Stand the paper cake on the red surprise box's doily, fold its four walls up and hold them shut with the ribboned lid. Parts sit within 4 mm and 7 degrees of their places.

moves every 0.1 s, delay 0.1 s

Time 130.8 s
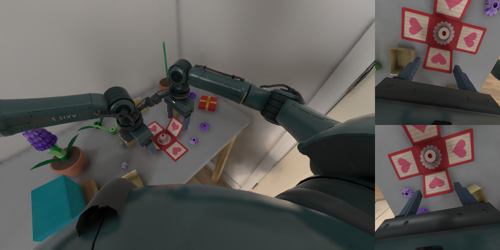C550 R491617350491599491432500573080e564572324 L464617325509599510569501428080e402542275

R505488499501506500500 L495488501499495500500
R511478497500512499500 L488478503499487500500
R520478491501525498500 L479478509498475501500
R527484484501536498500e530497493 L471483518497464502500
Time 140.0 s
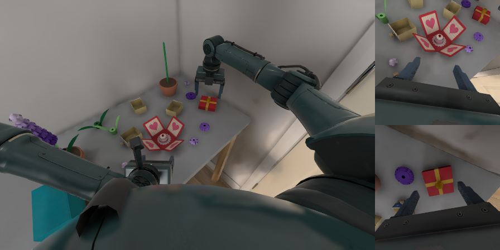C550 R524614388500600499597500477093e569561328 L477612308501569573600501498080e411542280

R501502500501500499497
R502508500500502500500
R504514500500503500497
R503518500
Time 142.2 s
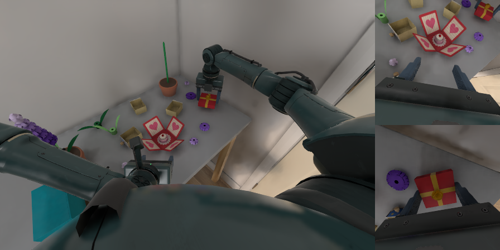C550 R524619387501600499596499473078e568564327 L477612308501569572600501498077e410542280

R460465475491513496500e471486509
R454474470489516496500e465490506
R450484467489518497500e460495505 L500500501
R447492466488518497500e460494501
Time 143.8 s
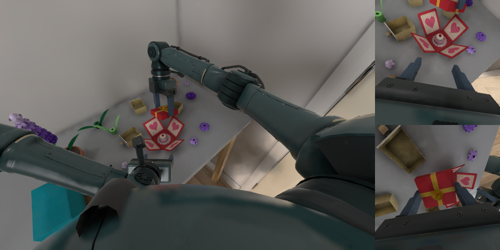C550 R478610356500591460569471434078e532561327 L477616311501569572600501498074e411544280

R501506496 L500505511e502499501
R500502494 L500500514e503493502
R499497491501500500500 L501496513e500494501
R499495489 L501495510e499497500
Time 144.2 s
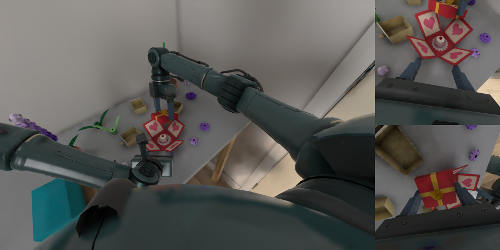C550 R478613354501591459569470434078e533563326 L477620316501569572600501498074e412544280

R500494488502500501500 L500495510e499496500
R500494488e514500503 L500494511e500493501
R500494487501500500500e512496503 L500495511e501494501
R500495487501500500500e510498502 L500497512e501496501
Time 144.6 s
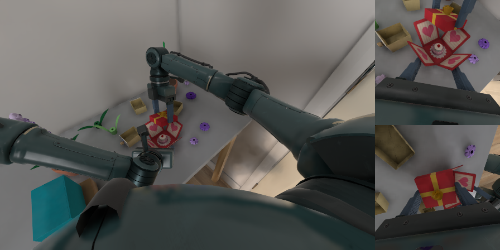C550 R478611349500592462569472433078e539565327 L477617321501569572600501498074e412542280

R500496488501500500500e509499502 L500497512e501497501
R499496488501500500500e508498502 L501498512e501497500
R499496489501500500500e507497502 L500499511e502498500
R500497489501500500500e507498501 L500499511e502498501
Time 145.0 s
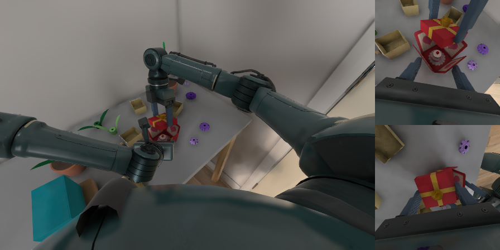C550 R477609343500593464569474433078e543564328 L477616326501569572600501498074e412541281

R500499490501500500500 L500500510e502499501
R500499491501500500500 L500500508
R500499492 L500500507
R500499494 L500500506
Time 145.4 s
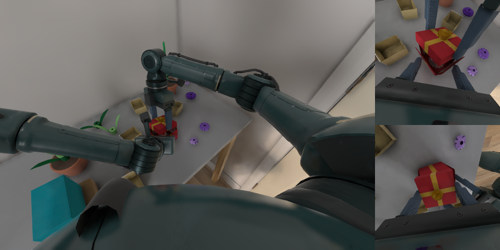C550 R477607339500594466569475432078e546564328 L477615331501569572600501498074e413540281

R500500497500500500500 L500500505
R500500499501500500500 L500500503500500500497
R500502498504500500500 L499501502
R499504497507500500500 L499502502
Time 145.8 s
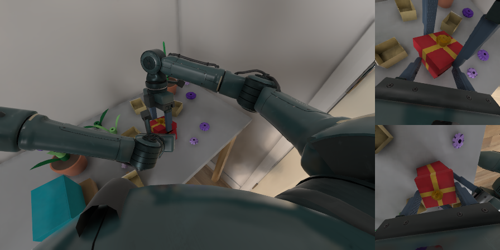C550 R477607338500595467569476432078e547564328 L478615332501569572600501497073e413540281

R499504497508500500500 L499503501
R500503497507500500500 L500503501
R500502498504500500500
R499501498 L499502502
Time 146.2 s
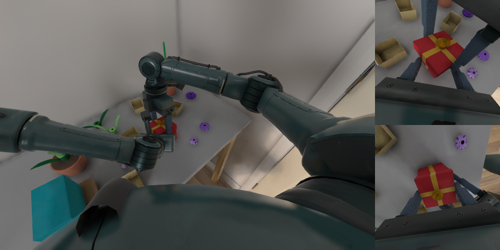C550 R477609337500598479569485429078e549564328 L478616332501569572600501498072e413540281

L499502502
hold
L499502501
R499501498501500501500 L499503496
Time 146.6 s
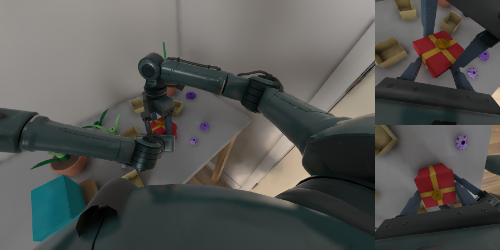C550 R477609337501598481569485429078e549565328 L478616332501569572600501498072e413541281

R499502498503500502500 L499502490
R500503499506500501500 L499491484500500500503e498493499
R500504499507500500500e504498500 L499480479
R500504499507500500500 L500478476
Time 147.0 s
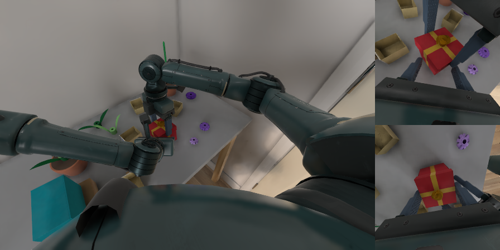C550 R477609336499599486569490428078e550565328 L477615328501569573600501498073e412539281

R500505500506500500500 L500482477
R500506500504500500500 L500489482
R500504501 L499494488
R500503501 L500498494
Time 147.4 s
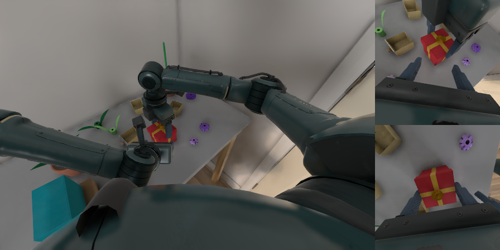C550 R477612336499600495569497427078e551565328 L477608319501569573600501498075e410536280

R500503501 L500500498
hold
hold
hold
R501503501500500499515
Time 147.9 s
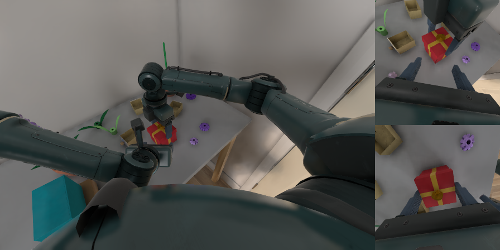C550 R477613337499600495569497427078e551566328 L477607317501569573600501498075e410536280

hold
R500501500
hold
R499496500
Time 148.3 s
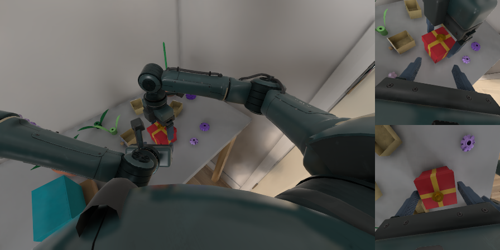C550 R477614337500600495569497427093e551566328 L477607317501569572600501498075e410536280

R499489500
R500480500
R500472500
R500469500
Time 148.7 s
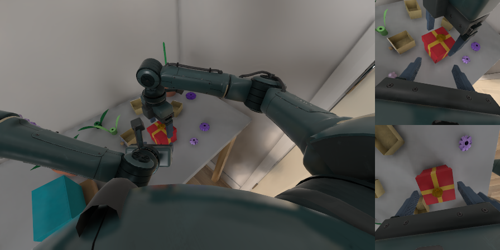C550 R477609337500600495569497428093e551564329 L477607317501569572600501498075e410536280

R500470500e499484505
R500476500e500480506
R500484500e501484504
R500491500e501490502
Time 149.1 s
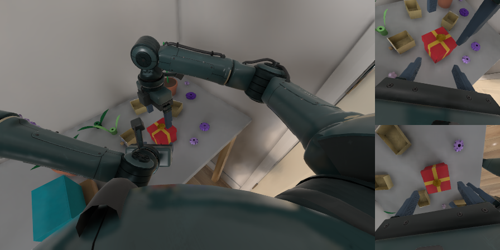C550 R477596337500600495569497428093e550556331 L477607317501569572600501498075e410535280

R500496501
hold
hold
hold
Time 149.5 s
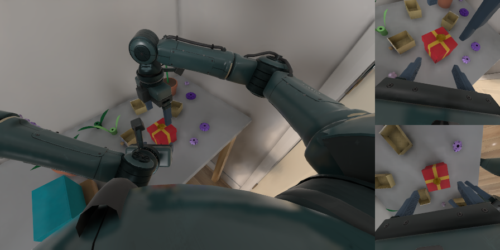C550 R477593337500600495569497428093e550554331 L477607317501569572600501498075e410536280

hold
hold
hold
hold
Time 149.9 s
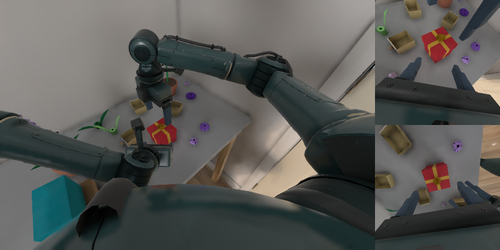C550 R477593337500600495569497428093e550554331 L477607317501569572600501498075e410536280

hold
hold
hold
hold
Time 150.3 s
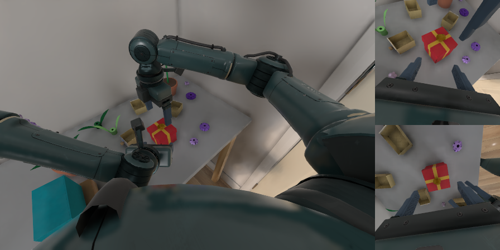C550 R477593337500600495569497428093e550554331 L477607317501569572600501498075e410536280

done
